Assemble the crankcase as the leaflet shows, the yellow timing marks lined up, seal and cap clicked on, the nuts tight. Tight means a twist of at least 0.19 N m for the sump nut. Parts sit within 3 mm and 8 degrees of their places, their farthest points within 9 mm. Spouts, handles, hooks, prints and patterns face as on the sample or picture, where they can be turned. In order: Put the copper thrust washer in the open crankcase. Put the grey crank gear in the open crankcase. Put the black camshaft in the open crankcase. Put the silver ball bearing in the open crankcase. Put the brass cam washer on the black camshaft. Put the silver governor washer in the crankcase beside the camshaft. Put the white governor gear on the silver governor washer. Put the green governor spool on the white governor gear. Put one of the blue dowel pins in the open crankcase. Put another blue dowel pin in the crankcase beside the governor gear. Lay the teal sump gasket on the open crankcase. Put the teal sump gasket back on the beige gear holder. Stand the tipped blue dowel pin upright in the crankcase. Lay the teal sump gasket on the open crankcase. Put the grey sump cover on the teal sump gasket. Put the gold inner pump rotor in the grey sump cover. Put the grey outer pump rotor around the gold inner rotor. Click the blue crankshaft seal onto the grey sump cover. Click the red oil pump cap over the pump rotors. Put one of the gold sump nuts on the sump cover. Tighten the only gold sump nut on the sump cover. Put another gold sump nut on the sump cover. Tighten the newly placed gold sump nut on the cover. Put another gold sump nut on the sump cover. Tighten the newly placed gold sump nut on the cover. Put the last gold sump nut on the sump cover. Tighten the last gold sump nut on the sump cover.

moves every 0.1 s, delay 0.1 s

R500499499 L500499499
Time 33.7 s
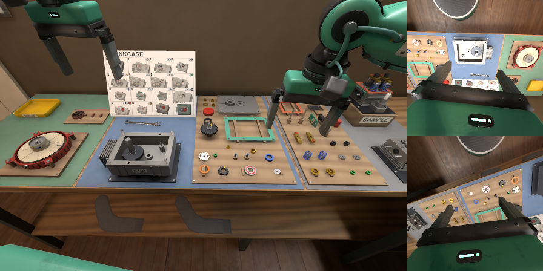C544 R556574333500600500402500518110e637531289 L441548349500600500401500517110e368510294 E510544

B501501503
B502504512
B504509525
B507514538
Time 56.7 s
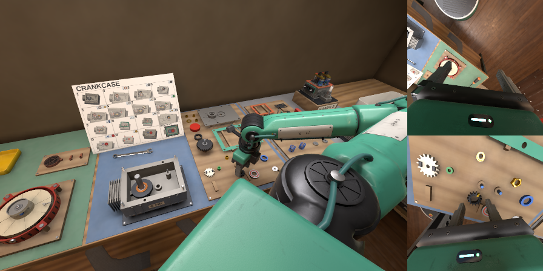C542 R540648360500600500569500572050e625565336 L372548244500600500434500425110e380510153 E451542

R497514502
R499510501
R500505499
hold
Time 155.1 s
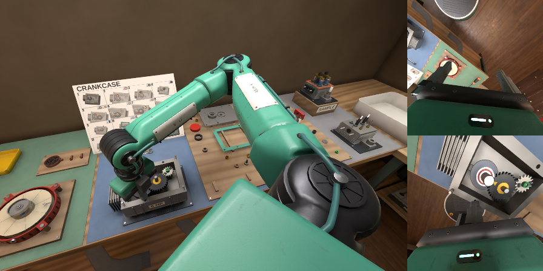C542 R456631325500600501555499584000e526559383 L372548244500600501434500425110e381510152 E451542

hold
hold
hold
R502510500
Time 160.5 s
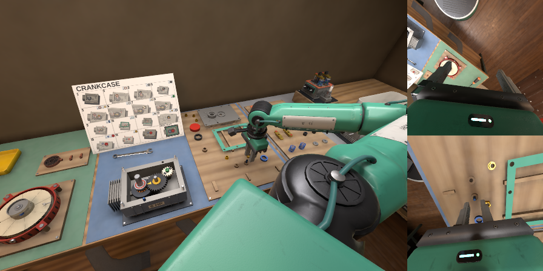C542 R550644375500600500471500596026e628565331 L372548244500600500434500425110e380510152 E451542

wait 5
R499499498
hold
hold
hold
R498503498
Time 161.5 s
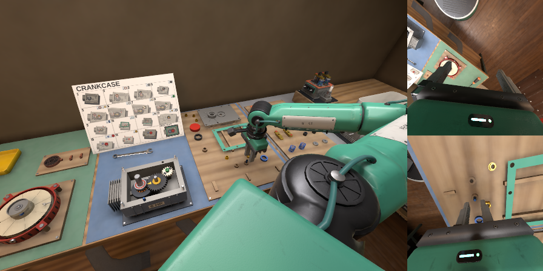C542 R549644374500600500471500596026e628565331 L372548244500600500434500425110e380510152 E451542

R496507497
R496510497
R497511498
R499508499
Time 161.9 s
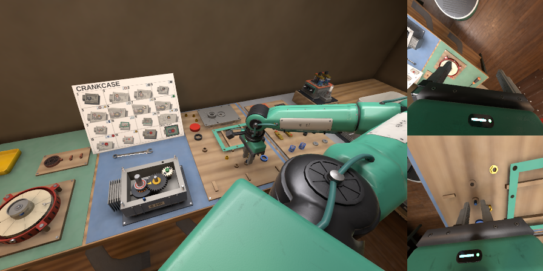C542 R548648374500600500471500596026e627564333 L372548244500600500434500425110e380510152 E451542

R500505499
hold
hold
hold
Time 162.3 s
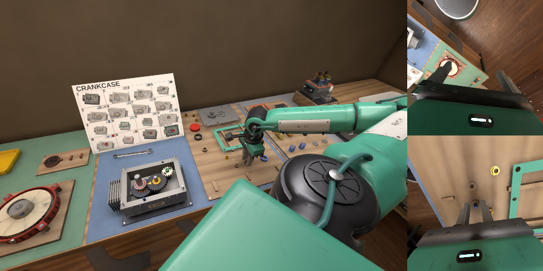C542 R548650374500600500471500596026e626564334 L372548244500600500434500425110e380510152 E451542

R500499499500501500474
hold
hold
hold
hold
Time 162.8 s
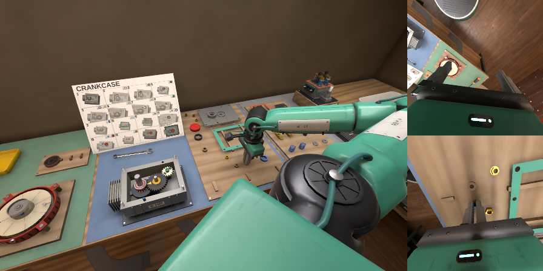C542 R548650374500600500471500596006e626564334 L372548244500600500434500425110e380510152 E451542

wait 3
R500491499
R499481498
R497469496500499500500e504504493
R493460493500498500500e504505494
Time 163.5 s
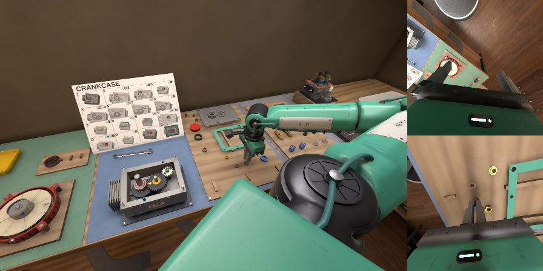C542 R547645373500600500471500596006e626564333 L372548244500600500434500425110e380510152 E451542

R488454489e502504498
R482454484500498500500e497502506
R473461478e490501517
R465470472500498500500e484499527
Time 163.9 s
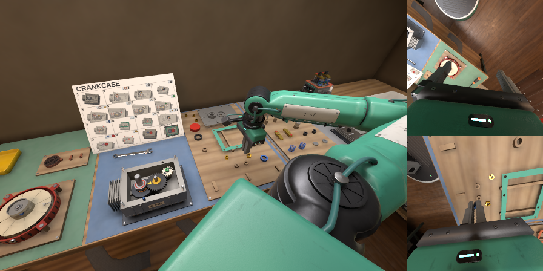C542 R539625367500600500469500595006e626566334 L372548244500600500434500425110e380510153 E451542

R460480468500498500500e477498535
R458487467500498500500
R455490469500498500500
R453491472499498500500
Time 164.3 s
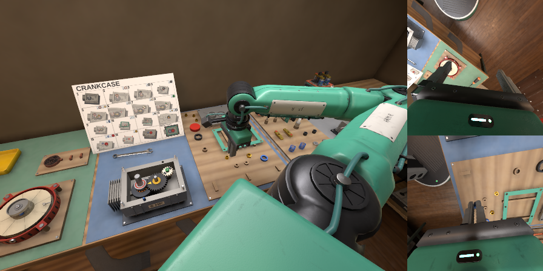C542 R521618355500600501466499594006e614564351 L372548244500600500434500425110e380510153 E451542

R452492474
R452492474500499500500
R453492471500498501500e436488542 Le499500501
R456492468500498501500
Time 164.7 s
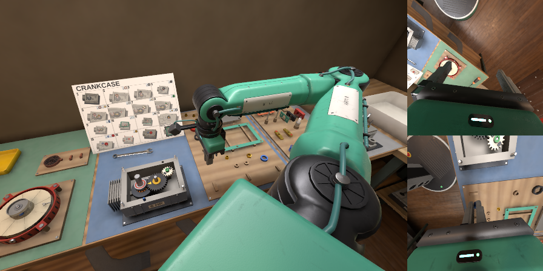C542 R501615344501600501464500593006e590560370 L372548244500600500434500425110e381510152 E451542

R459492464500498501500
R462493461
R464492461499498500500
R467491464e432486512
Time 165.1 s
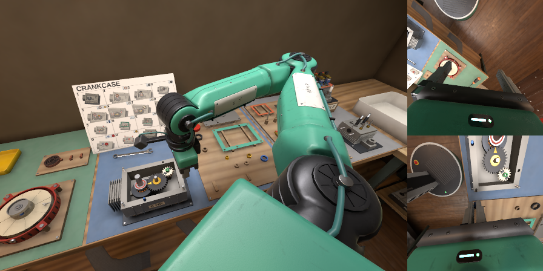C542 R485612329501600501462500592006e560556382 L372548244500600500434500425110e381510152 E451542

R468490478500499500500
R469489495500499501500
R473489517500498501500
R479490536
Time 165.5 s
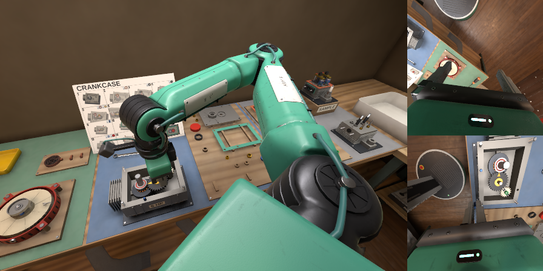C542 R473608324501600501460500592006e545552383 L372548244500600500434500425110e381510152 E451542

R486492548500499500500
R491496552500498500500
R493505552e519505499
R494517549501498501500
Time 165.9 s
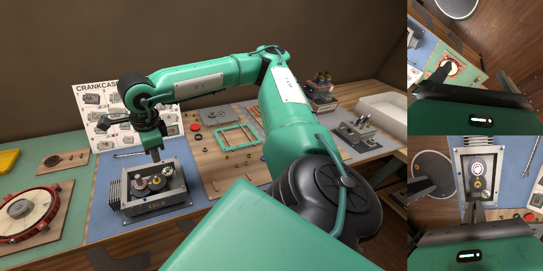C542 R466607347501600500458500591006e551554383 L372548244500600500434500425110e381510152 E451542

R495531540
R496541529501498500500
R498542518
R499537511
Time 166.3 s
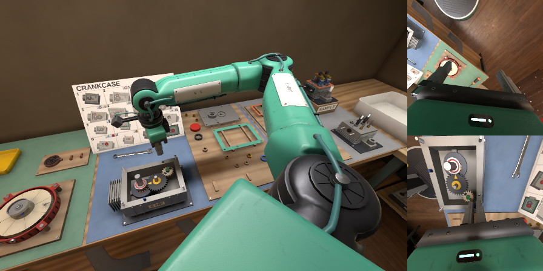C542 R464622360501600500455500590006e554560383 L372548244500600500434500425110e381510152 E451542

R500525505500499501500
R500514502
hold
hold
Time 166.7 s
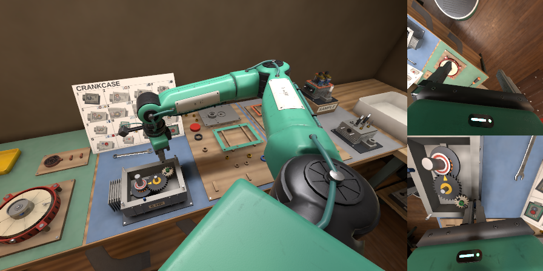C542 R464630362500600500455500589006e554563383 L372548244500600500434500425110e381510152 E451542

hold
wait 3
R501502499e497497501
R501504499
R501505499
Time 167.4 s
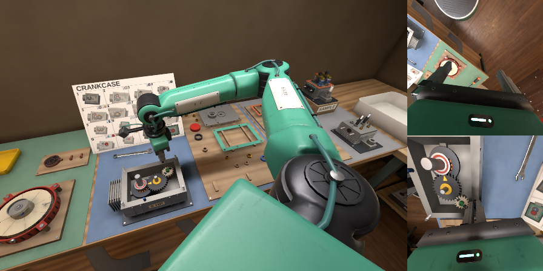C542 R464631362500600500455500589006e554563383 L372548244500600500434500425110e381510152 E451542

R501505499
R501505499
R500505500
hold
